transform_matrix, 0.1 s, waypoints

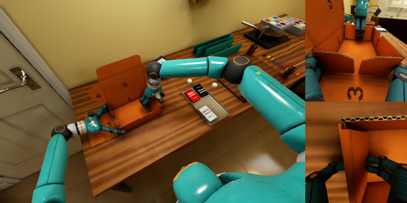R 548 -119 14, 0 5 -100, 4 100 5, 38, tips 0 -25 129, 12 30 130, -12 29 130. L 566 82 35, -2 -95 -31, -100 2 1, 126, tips 0 91 135, 12 -87 138, -12 -84 141. Base. Camera 188 101 631, 49 -30 -82, -54 -84 -1
right matrix: -0.999 0.041 0.003 0.548 0.041 0.998 0.054 -0.119 -0.001 0.054 -0.999 0.014; gripper: 0.038; thumb: 0.000 -0.025 0.129; index: 0.012 0.030 0.130; middle: -0.012 0.029 0.130
left matrix: 0.006 -1.000 -0.020 0.566 -0.309 0.017 -0.951 0.082 0.951 0.012 -0.308 0.035; gripper: 0.126; thumb: 0.000 0.091 0.135; index: 0.012 -0.087 0.138; middle: -0.012 -0.084 0.141
base: 0.000 0.000 0.000

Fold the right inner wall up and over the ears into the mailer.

right matrix: -0.999 0.041 0.001 0.548 0.041 0.998 0.038 -0.122 0.000 0.038 -0.999 0.014; gripper: 0.036; index: 0.012 0.028 0.130; middle: -0.012 0.028 0.130
left matrix: 0.001 -1.000 -0.015 0.566 -0.312 0.014 -0.950 0.083 0.950 0.005 -0.312 0.035; thumb: 0.000 0.088 0.138; index: 0.012 -0.086 0.139; middle: -0.012 -0.082 0.142
base: 0.000 0.001 0.000
